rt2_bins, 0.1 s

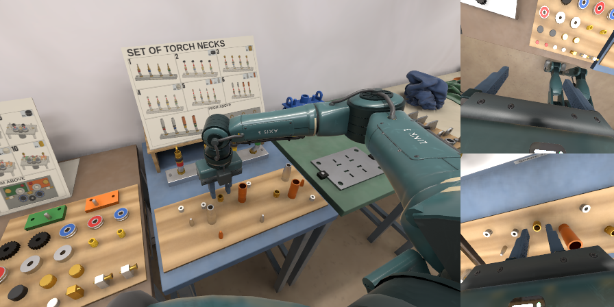R 458 -159 849, 0 0 -100, -2 -100 0, 35. L 314 364 1067, 0 0 -100, 0 -100 0, 110. Base. Head -24 41. Camera 106 -34 1315, 69 -31 -65, -41 -91 0

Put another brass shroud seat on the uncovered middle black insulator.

0 128 128 123 128 128 128 175 128 128 128 128 128 128 0 128 128 128 128 128
